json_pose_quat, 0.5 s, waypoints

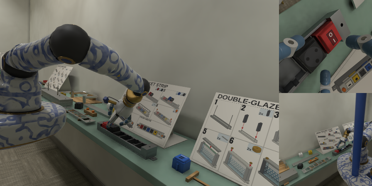R 432 -40 71, -12 65 -75, 77 54 34, 68, tips 0 -42 146, 36 21 147, -37 21 146. Base. Camera 92 -790 338, 53 84 -15, 85 -52 10
{"arm": {"position": [0.432, -0.040, 0.071], "rotation": [0.202, -0.384, -0.853, -0.291], "gripper": 0.068, "thumb": [0.000, -0.042, 0.146], "index": [0.036, 0.021, 0.147], "middle": [-0.037, 0.021, 0.146]}, "base": [0.000, 0.000, 0.000]}

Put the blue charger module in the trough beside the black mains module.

{"arm": {"position": [0.442, -0.072, 0.106], "rotation": [0.161, -0.506, -0.783, -0.325], "gripper": 0.070, "index": [0.037, 0.021, 0.147], "middle": [-0.037, 0.022, 0.146]}}
